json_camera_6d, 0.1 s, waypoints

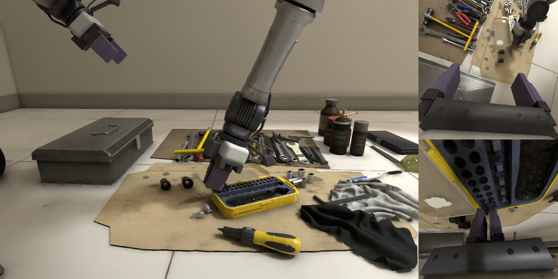R 10 97 590, -39 90 17, 28 29 -91, 9. L -241 -215 662, 67 70 25, 10 25 -96, 94. Base. Camera 322, -1 -95 -31
{"right": {"position": [0.010, 0.097, 0.590], "rotation": [0.876, 0.309, 0.371, 0.284, 0.293, -0.913], "gripper": 0.009}, "left": {"position": [-0.241, -0.215, 0.662], "rotation": [0.732, -0.674, -0.095, 0.102, 0.247, -0.964], "gripper": 0.094}, "base": [0.000, 0.000, 0.000]}

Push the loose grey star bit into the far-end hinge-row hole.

{"right": {"position": [0.010, 0.098, 0.590], "rotation": [0.879, 0.302, 0.369, 0.284, 0.289, -0.914], "gripper": 0.016}, "left": {"position": [-0.241, -0.215, 0.662], "rotation": [0.732, -0.674, -0.095, 0.102, 0.247, -0.964], "gripper": 0.094}, "base": [0.000, 0.000, 0.000]}
